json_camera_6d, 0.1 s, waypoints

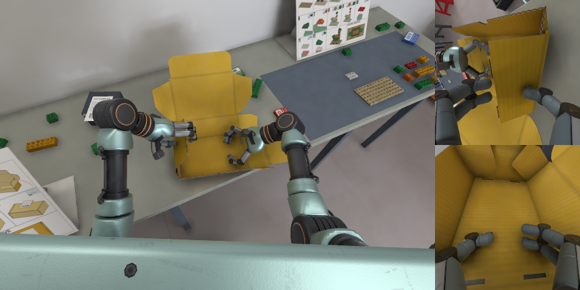R 33 17 768, -79 31 53, -13 -93 35, 40, tips 0 -29 129, 12 28 131, -12 28 130. L -103 -14 664, 51 22 83, -85 30 44, 46, tips 0 32 129, 12 -31 131, -12 -31 131. Base. Head 2 60. Camera 683, 0 -50 -86
{"right": {"position": [0.033, 0.017, 0.768], "rotation": [-0.600, -0.209, -0.772, -0.128, -0.928, 0.351], "gripper": 0.040, "thumb": [0.000, -0.029, 0.129], "index": [0.012, 0.028, 0.131], "middle": [-0.012, 0.028, 0.130]}, "left": {"position": [-0.103, -0.014, 0.664], "rotation": [0.149, 0.930, -0.336, -0.848, 0.295, 0.441], "gripper": 0.046, "thumb": [0.000, 0.032, 0.129], "index": [0.012, -0.031, 0.131], "middle": [-0.012, -0.031, 0.131]}, "base": [0.000, 0.000, 0.000], "head": [0.034, 1.047]}

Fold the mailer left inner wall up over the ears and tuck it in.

{"right": {"position": [0.034, 0.027, 0.782], "rotation": [-0.605, -0.211, -0.768, -0.130, -0.926, 0.356], "gripper": 0.040, "thumb": [0.000, -0.028, 0.130], "index": [0.012, 0.028, 0.131], "middle": [-0.012, 0.032, 0.134]}, "left": {"position": [-0.096, -0.015, 0.668], "rotation": [0.145, 0.930, -0.339, -0.843, 0.296, 0.449], "gripper": 0.045, "thumb": [0.000, 0.031, 0.130], "index": [0.012, -0.031, 0.131], "middle": [-0.012, -0.031, 0.131]}, "base": [0.000, 0.000, 0.000], "head": [0.025, 1.046]}
